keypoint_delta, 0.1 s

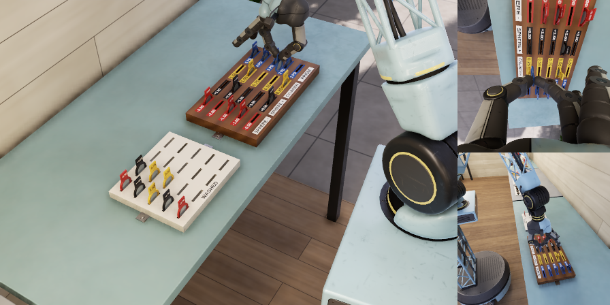R 94 848 1264, -9 99 5, -84 -10 53, 0, tips 0 -12 175, 30 109 170, 0 9 177, -30 96 176. Camera 996, -3 69 73, 100 4 0

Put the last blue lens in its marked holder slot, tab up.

R529504542500500502500500502t500509496i500500500m500486494r500500500
